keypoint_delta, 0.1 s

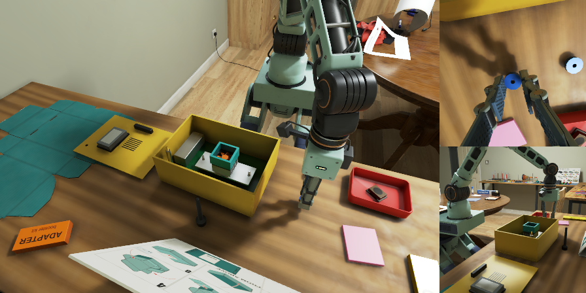R 184 499 328, 0 100 -1, 35 1 94, 25. Base. Camera 545, -3 71 71, 100 4 0

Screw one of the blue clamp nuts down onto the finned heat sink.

R487456508513500521487500477 B500500500
